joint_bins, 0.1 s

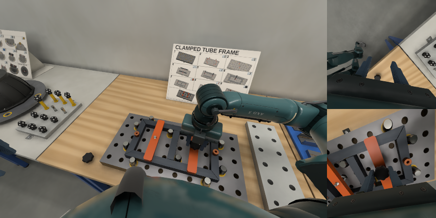R joints 60 51 -69 134 -105 101 111, 314 -171 940, 0 0 -100, -54 -84 0, 39. L joints 75 89 -73 121 -90 91 129, 342 394 993, 1 0 -100, 99 12 1, 54. Torso joints 419. Base. Head -11 45. Camera 109 -16 1350, 69 -14 -71, -20 -98 0

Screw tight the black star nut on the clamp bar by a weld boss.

126 128 130 128 127 129 150 66 128 128 128 128 128 128 128 125 128 128 128 128 128 128
